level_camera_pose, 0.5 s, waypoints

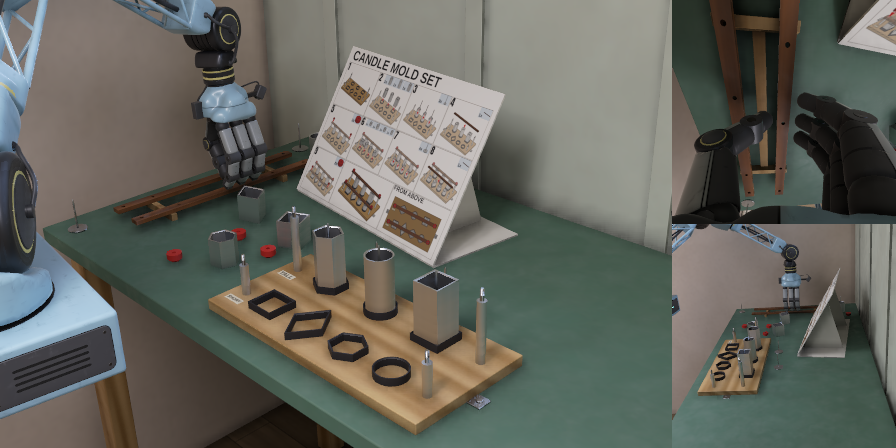R -233 666 1673, 5 100 -6, 64 -8 -76, 30, tips 0 -28 176, 30 26 178, 0 25 178, -30 26 178. Base. Camera 719, -2 43 90, 100 5 0
R442667668505600494564492424030t500500500i500500500m500500500r500500500 B500500500

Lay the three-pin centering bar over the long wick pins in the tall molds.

R442673668505600494564492424030r500499500
